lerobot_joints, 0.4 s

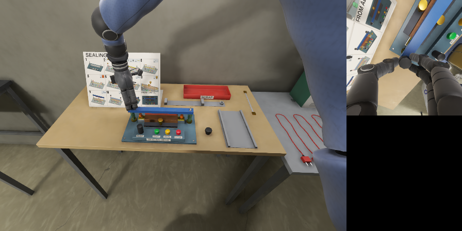R joints 130 -3 -129 99 -44 34 -10, 710 161 124, -1 0 -100, -93 -37 0, 23, tips 0 -23 176, 15 22 178, -15 22 178. Torso joints 605. Base. Head -4 43. Camera 139 -7 575, 72 -5 -69, -7 -100 0
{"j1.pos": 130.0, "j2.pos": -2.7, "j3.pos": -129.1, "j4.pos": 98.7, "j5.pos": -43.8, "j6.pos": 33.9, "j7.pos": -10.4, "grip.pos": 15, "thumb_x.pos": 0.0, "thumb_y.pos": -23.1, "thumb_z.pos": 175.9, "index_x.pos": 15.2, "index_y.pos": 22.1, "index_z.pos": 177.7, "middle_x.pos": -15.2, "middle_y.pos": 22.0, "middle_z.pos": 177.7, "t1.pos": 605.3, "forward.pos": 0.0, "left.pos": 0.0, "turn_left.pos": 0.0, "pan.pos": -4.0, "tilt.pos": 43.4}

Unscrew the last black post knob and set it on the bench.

{"j1.pos": 135.3, "j2.pos": -7.1, "j3.pos": -136.5, "j4.pos": 99.9, "j5.pos": -31.8, "j6.pos": 36.7, "j7.pos": -55.2, "grip.pos": 5, "thumb_x.pos": 0.0, "thumb_y.pos": -12.1, "thumb_z.pos": 172.0, "index_x.pos": 15.2, "index_y.pos": 13.0, "index_z.pos": 174.4, "middle_x.pos": -15.2, "middle_y.pos": 12.6, "middle_z.pos": 174.3, "t1.pos": 604.5, "forward.pos": 0.0, "left.pos": 0.1, "turn_left.pos": 0.0, "pan.pos": -4.0, "tilt.pos": 43.4}
